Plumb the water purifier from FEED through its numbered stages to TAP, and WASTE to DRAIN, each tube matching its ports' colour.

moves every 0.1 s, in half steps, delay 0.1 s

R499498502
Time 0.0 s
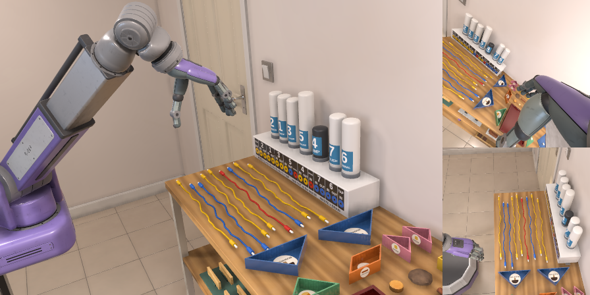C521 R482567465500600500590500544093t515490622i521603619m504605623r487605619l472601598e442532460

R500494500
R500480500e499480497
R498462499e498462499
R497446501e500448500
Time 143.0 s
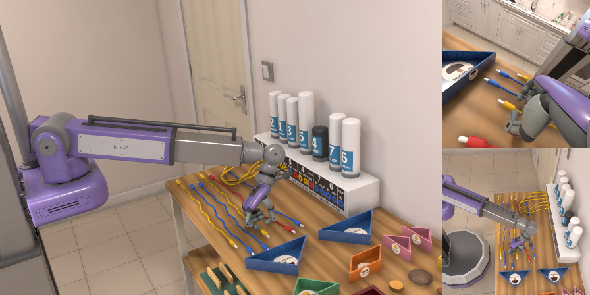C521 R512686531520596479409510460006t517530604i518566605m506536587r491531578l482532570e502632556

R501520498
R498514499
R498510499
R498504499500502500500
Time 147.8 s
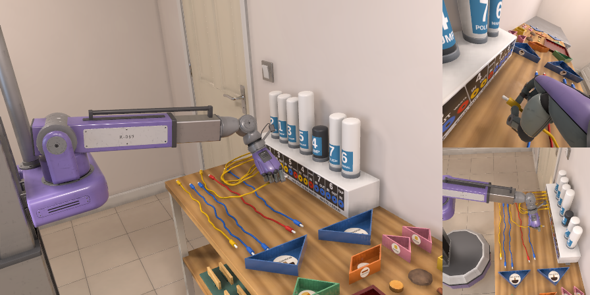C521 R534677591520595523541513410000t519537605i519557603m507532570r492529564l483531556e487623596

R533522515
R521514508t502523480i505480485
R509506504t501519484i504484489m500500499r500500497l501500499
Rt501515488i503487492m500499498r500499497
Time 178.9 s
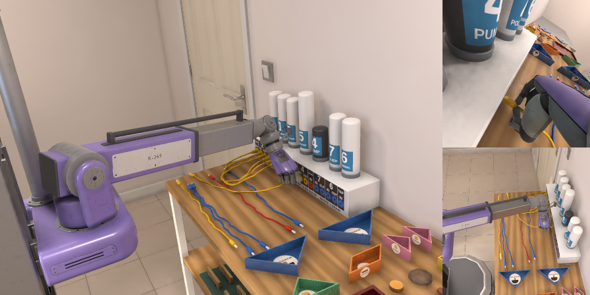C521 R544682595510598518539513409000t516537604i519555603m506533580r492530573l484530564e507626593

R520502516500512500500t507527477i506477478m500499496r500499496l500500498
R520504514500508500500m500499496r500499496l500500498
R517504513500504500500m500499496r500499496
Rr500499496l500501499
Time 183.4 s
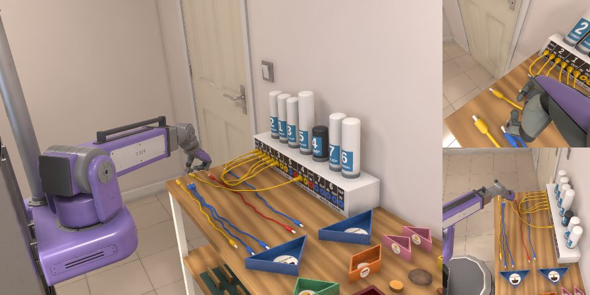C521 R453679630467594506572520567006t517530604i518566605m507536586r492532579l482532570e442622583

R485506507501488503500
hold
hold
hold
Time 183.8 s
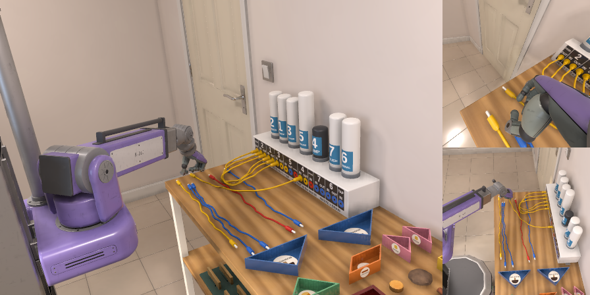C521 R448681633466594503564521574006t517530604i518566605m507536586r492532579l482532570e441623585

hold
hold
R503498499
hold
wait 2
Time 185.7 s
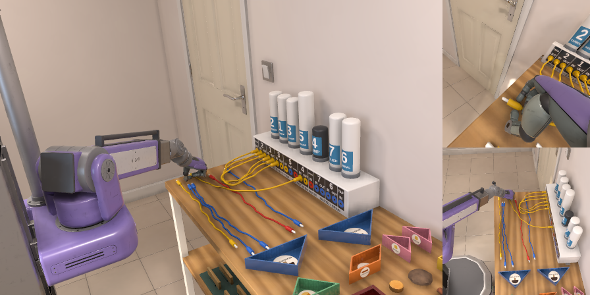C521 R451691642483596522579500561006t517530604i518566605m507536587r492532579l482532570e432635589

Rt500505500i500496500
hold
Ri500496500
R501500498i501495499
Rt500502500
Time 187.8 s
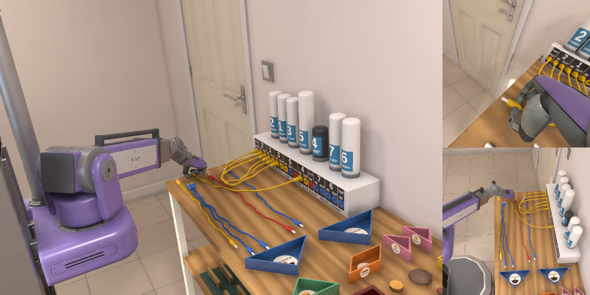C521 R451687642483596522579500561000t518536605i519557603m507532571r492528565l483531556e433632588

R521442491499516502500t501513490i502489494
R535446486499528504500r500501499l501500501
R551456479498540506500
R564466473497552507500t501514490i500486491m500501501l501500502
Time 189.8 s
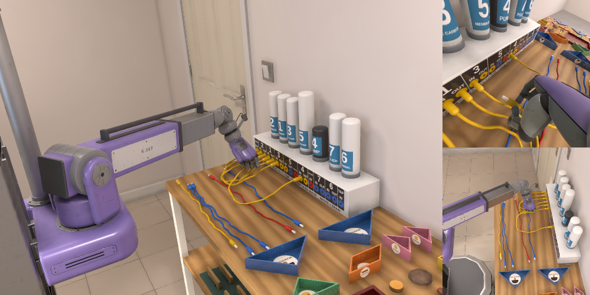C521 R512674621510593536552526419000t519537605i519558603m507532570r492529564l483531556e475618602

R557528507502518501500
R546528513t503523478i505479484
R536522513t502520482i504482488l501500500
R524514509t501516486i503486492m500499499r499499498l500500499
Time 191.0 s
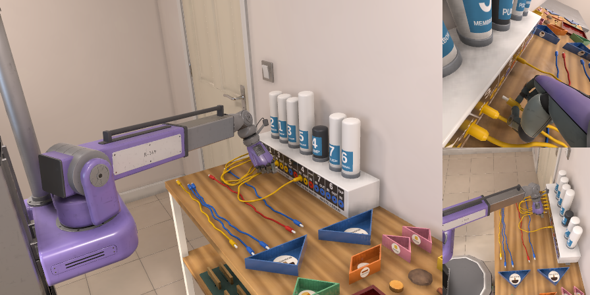C521 R527682623514592535540527413000t519537604i519559605m507532569r492529563l483531556e490625608

R498496499
hold
hold
hold
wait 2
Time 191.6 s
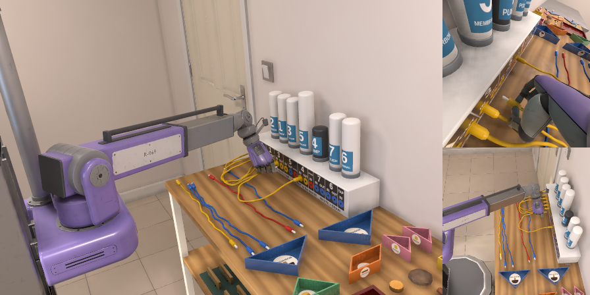C521 R527682623514592535540527413000t518537604i519559605m507532569r492529563l483531556e490624609

R507498498499496504500
R515500501498492506500
R520500503497490507500
R518498504498492506500
R516496504
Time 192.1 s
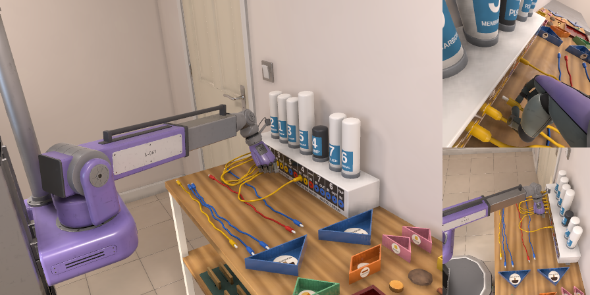C521 R529682624509594534543527414000t518537604i519559605m507532569r492529563l483531556e494624610

R514496503
R512496502
R508498501
R504498500
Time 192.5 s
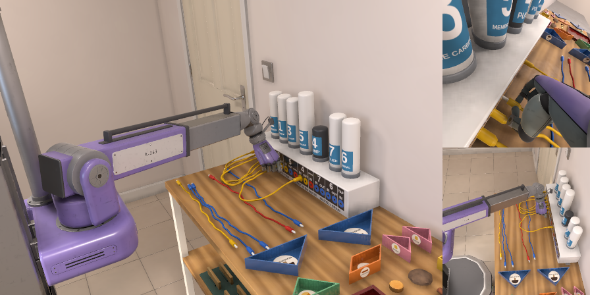C521 R531682625508594534544527414000t518537604i519559605m507532569r492529563l483531556e496624610

hold
Rt501515488i503485490
Rt502518486i504482487
Rt502520484i504480485
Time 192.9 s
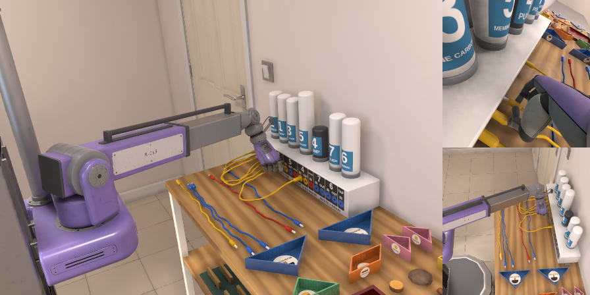C521 R532682625508594534544527414000t518537604i519559605m507532570r492529563l483531556e497624611

Rt503522481i505478483
R503496499t504525477i506476479
R507496503i506477480
R509496504i506477481
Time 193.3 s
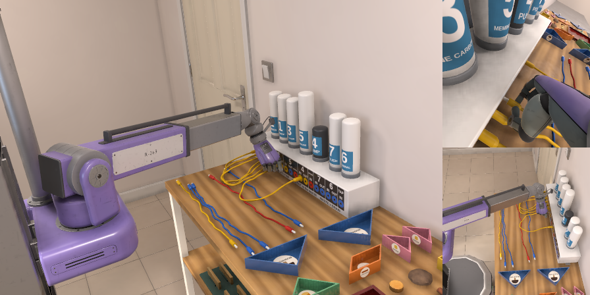C521 R532682625508594534544527414000t518537604i519557603m507532570r492529563l483531556e497624611

R511496504500502500500i505478482
Rt502515490i503488492r500500499
R508498501t499500500i499500500r500500501l501500500
Rt500499500i500501500r499500500l500500499
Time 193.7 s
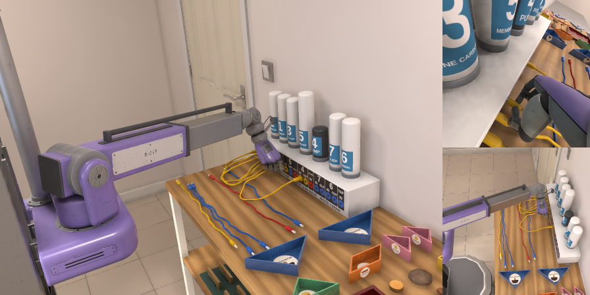C521 R533682626508594534543527414000t518537605i519558603m507532570r492529563l483531556e498624612

Rr500500499l499500500
Rt501499499i500500499r500500499l500500501
Rt501498500l500500501
Rt500494500i499504501m500500501r500500501l501500501
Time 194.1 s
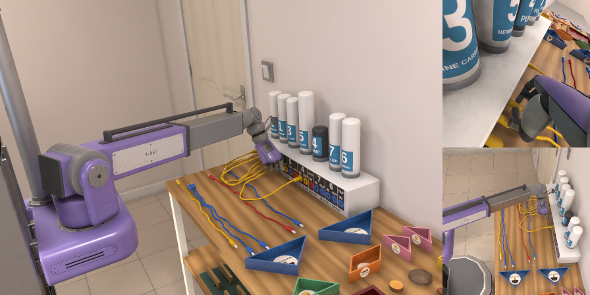C521 R534682626508594534543527414000t517535605i519560604m507533570r492528564l482531556e499624612

Rt500493501i499505501m500500503r500499505l500500502
Rt500496499m499502511r500501509l500500507
Rt500499499m500501507l500501511
R493498497494502500500t500501499m499503511r500502508
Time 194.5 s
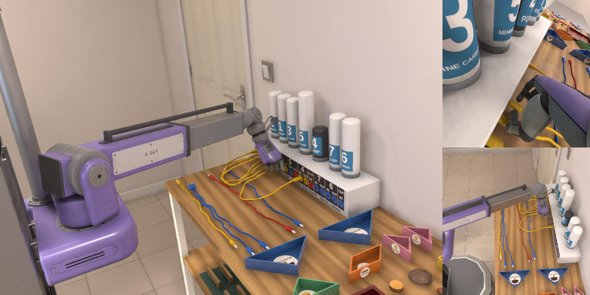C521 R534682626508594534543527414004t518530604i518565605m507533576r492528570l482531560e499624612

R481500493479504499500m500502507r499502506l500502507
R478500492475504499500t500503500i500497500m499503508r499502505l500501505
R486500492483502500500t500505500i501496500
R493498495i501495499
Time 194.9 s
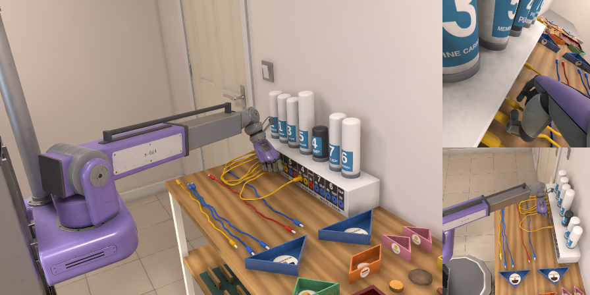C521 R531682625509597523542517411003t518531604i518564605m506536585r491531578l482532569e496625617

Ri501495499m500500501
Ri500495499
Rt500502500i500496499
Rt500502500i501495499
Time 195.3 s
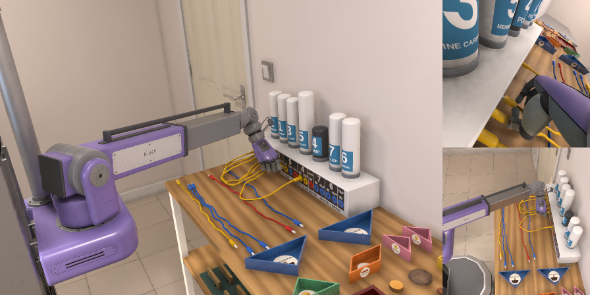C521 R531682624509597522541516410000t518535604i519559604m506536587r491531579l482532570e496625617

Ri500499500
Rt501507495i502492495m500499498r500499497l501500499
Rt502513491i503488491m500498496r500499496l501499496
R504498500500502500500t502515490i503485489l502499496
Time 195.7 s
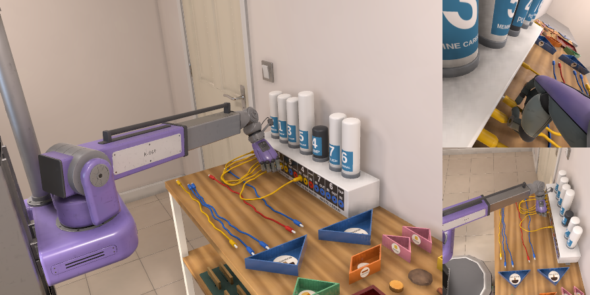C521 R531682624509597522541516410000t517536604i519557604m506536586r491531578l482532570e496625617

R511498504500504500500t503517488i504484488m500498496r500499496l502499496
R517498506500506500500t503520486i504483486m501498496r500499496l502500496
R521498512500510500500t504523483i505481484m501498496r500499496l501499496
R523500513501512498500t505525480i505479481m500499496r500499496l501499496
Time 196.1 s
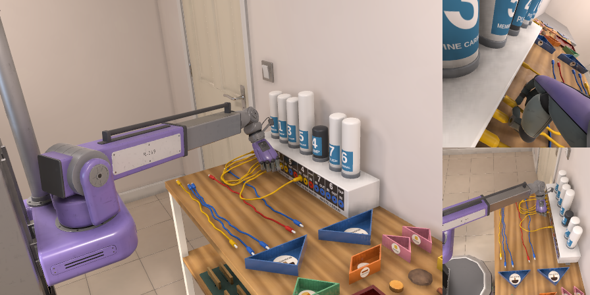C521 R531682625510597521539516409000t515537604i519556603m507533581r491530574l484531564e498626619

R522500515501512498500t507526477i506477478m500499496r500499496l500499496
R522502515500508500500t508526477m500499496r500499496
R520502514500504500500m500499496r500499496
Rm500499496r500499496l500501499
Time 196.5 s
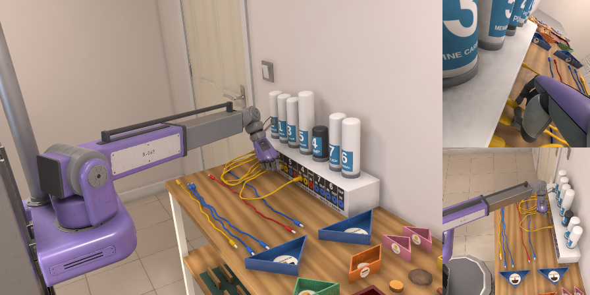C521 R532682625512597520531516406000t513539604i519556603m507532576r491529569l484530559e500626621

R520502514
Rm500500497r500500496l500501499
R521502512
R504502500500500500500t509523480i506477480m500501500r500500499l500500501
Rt507515489i504485490m500502505r500500503l500501504
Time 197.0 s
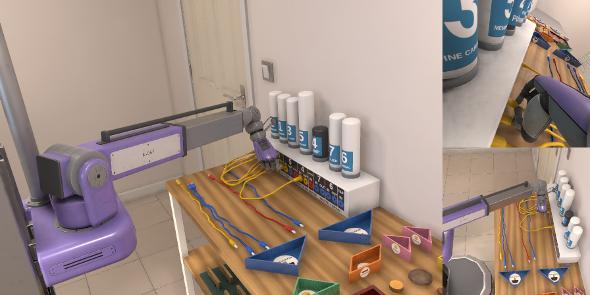C521 R532682626512597520531516406000t513539604i519557603m507531572r492528566l483531557e499626621

Rt505504497i501496498m499504513r500502509l500501508
Rt504500500i500501501l499500508
Rm500502506l499500506
R506500502t505501499m500501503r500501503
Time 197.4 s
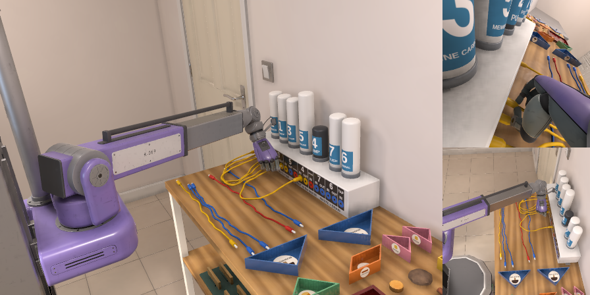C521 R532682625513597520530516406000t515538605i519558603m506535583r492530574l482531564e499626620

Ri500499501m500501503r500501503l500501506
R501500498t504502499l500501505
R501500498t504502499
R499500497i500498500
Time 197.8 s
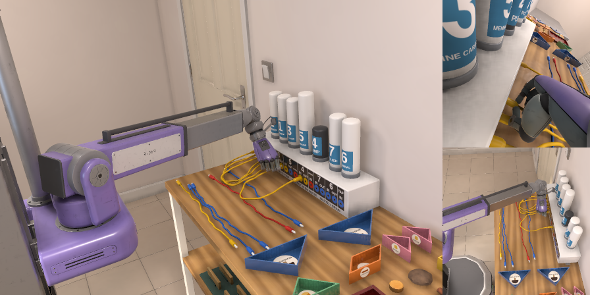C521 R531682625512597520531516406000t517537605i519558604m506536586r492531578l482532570e498626620

Rt502506496i501495497
Rt502516490i503487491m500499497r500499497l501500497
Rt501513492i502490493l501500498
R499500497t500503499i500498500m500500499r500500499l501500500
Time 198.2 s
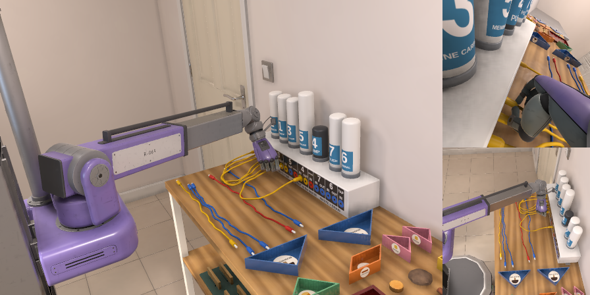C521 R531682625512597520531516406000t518537605i519557603m506535584r492530576l482532568e498626620

Rt500499500i500501501m500501502r500501502l500500502
Ri500502501
Rt501498500i500502501r500500501
Rt501498501i500502501
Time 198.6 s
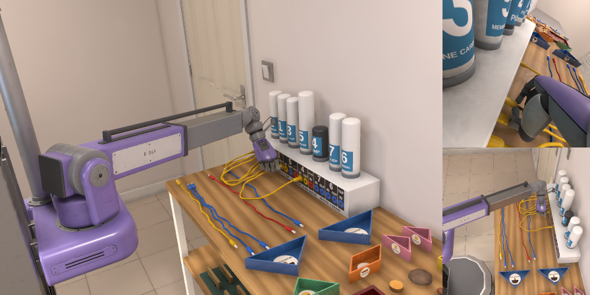C521 R531682625512597520531516406000t518536604i519559604m506536586r492531578l482532570e498626620

Rt500494500i499505501
Rt500492502i499507501
Rt500491502
Rt500492501i499502500
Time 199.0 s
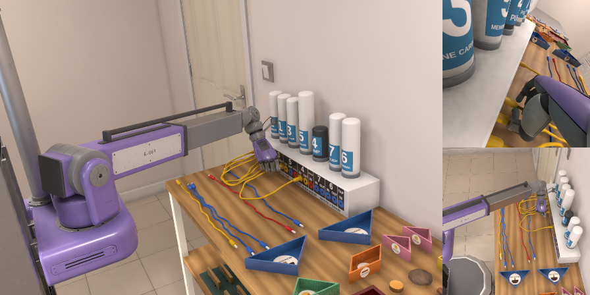C521 R531682625512597520531516406004t517532604i518565605m506536586r492531578l482532570e498625620

R498500499500498500500l500501501
R491498495502494494500t501495500i500499500
R482496491504488489500t501497500
R475490486505486487500t501499500
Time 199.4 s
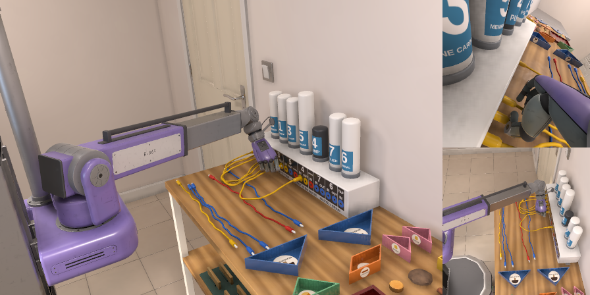C521 R530682625514596522535516408009t518526604i518565605m506536586r492531578l482533570e495626617

R476488484504488489500t500503499
R485490488503492493500t500504499
Rt500504500
hold
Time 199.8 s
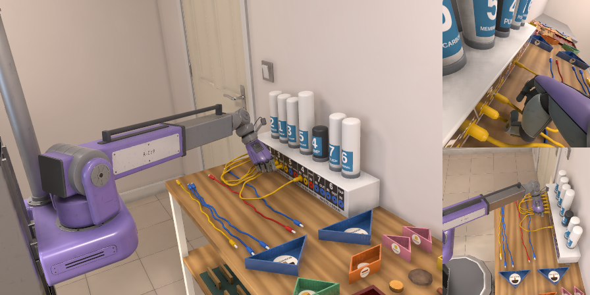C521 R527680623518595525541516410006t518530603i518565605m506536586r492531578l482533571e489625613

hold
R518504504494498511500
R533510510491496518500i500498500
R530510511494498517500t500503500i501495499
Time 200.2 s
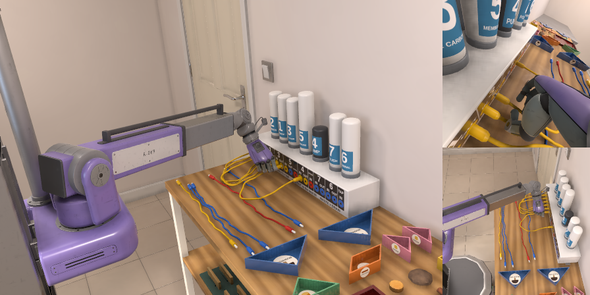C521 R529682624512597522542515410004t518531604i518565605m506536586r492531578l482533571e494625616

Rt500503500
R501498498499500502500t500504500i501495499
Ri500495499
Rt500503500
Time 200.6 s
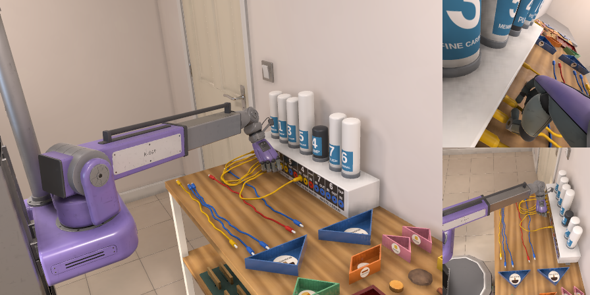C521 R531682625509597521541516410000t518534604i519559604m506536586r492531578l482533571e497626617

R499498497t500503500i499500500
Ri500501500
Rt501508496i502491495m500499499r500500498l501499499
Rt502516489i504482487m500498496r500499496l501499496
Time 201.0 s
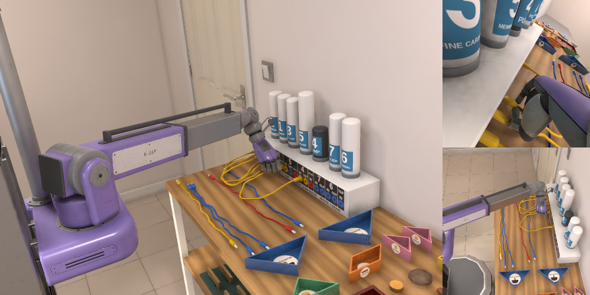C521 R531682625509597521541516410000t517537604i519558604m506536586r492531578l482532570e497626617

Rt504523482i506477480l502499496
Rt504526480i506478480m500498496r500499496l502499496
Rt504527478i506478479m500498496r500499496l502500496
R507498503500502500500t504527477i506478479m500499496r500499496l501499496
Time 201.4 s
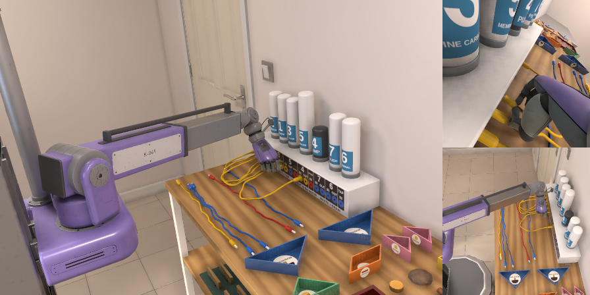C521 R531683624509597521541516410000t517538605i520554602m507534581r492530574l483531565e497626617

R512498507500504500500m500499496r500499496l501499496
R517498511500508500500m500499496r500499496l500499496
R521498512501512498500t505526477i506477478m500499496r500499496
R524500516501512498500m500499496r500499496l500500498
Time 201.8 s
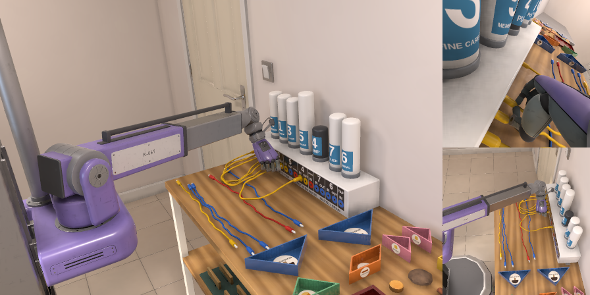C521 R531682625510597520536515408000t515539605i519556603m507532576r492529569l483530560e498626619

R524502516500510500500m500499496r500499496l501501498
R522502515500506500500
R523504513m500500497r500500497l500501498
R521502512
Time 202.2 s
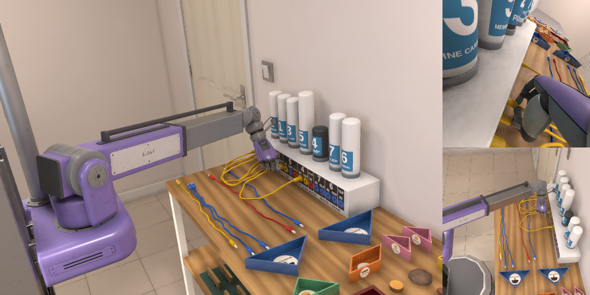C521 R532682625512597520531515406000t514540604i519556603m507532572r492528566l484531557e500626621

R520502514
Rt508525477m500501498r500501498
R519502512t508525478
R513500505499492502500t507519484i505481485m500501503r499501502l501500503
R507498498499486502500t505505495i501495497m500501507r499500503l501499507
R505498498t504493499i499507502m500501512r499501509l499501509
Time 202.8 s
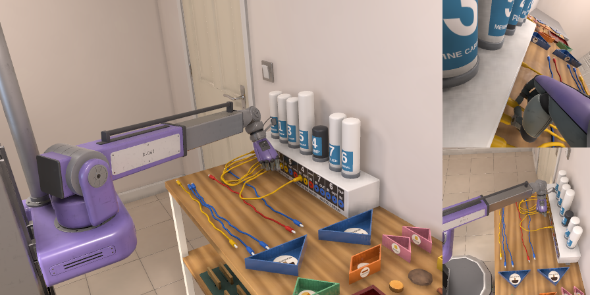C521 R532682625511597520533515407000t514539604i519556603m507533572r492529566l483531558e499626620

R501498498500492500500t503491500i499509502m499503512l499501511
R493496495501496496500t502491501i498509503
R483496489505496491500t502492502m500503506r500501503
R473492486505494487500t502494501i500501500m500501503r500501503
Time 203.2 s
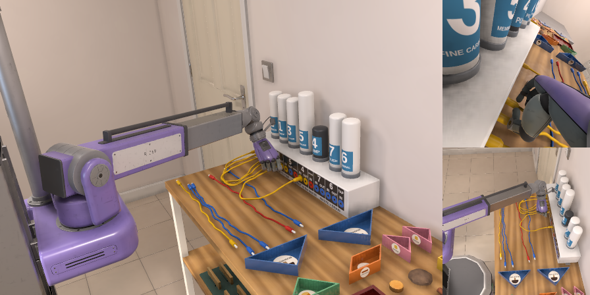C521 R531682625512597521537516409004t517531604i518565605m506536585r491530575l482531568e496626617

R471488485505494487500t501498500l500501502
R479488488504496491500t500502500r500501501l500501502
Ri500499500
hold
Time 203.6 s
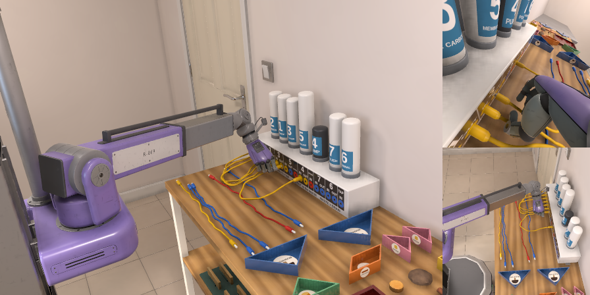C521 R527681623518595525541516410007t518529604i518566605m506536587r491531578l482532570e489625613

hold
hold
R518504504496498509500
R531510509493496519500i500498500
R531510509493498519500t500504499i501495499
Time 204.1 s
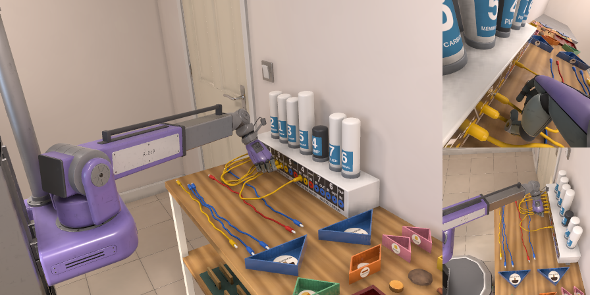C521 R527681623517596524542516410005t518530605i518565605m506536587r492532578l482532570e490625614

R514502503
Rt500504500i501495499
Ri500495499
Rt500503500i500495499
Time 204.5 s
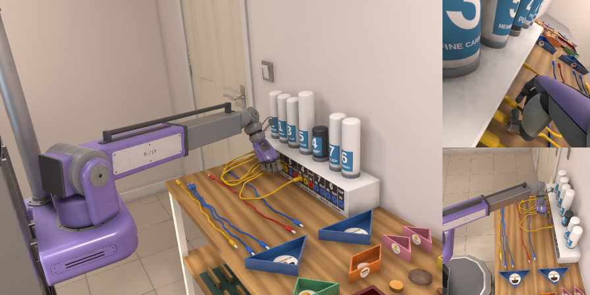C521 R531682625508597521541516410000t517533604i519560604m506536587r492532578l482532570e497625617

Rt500503500i500495499
Rt500501499i500499499
Rt501509494i502490493m500499498r500499498l501500499
Rt503519486i505482485m500498496r500499496l501499496
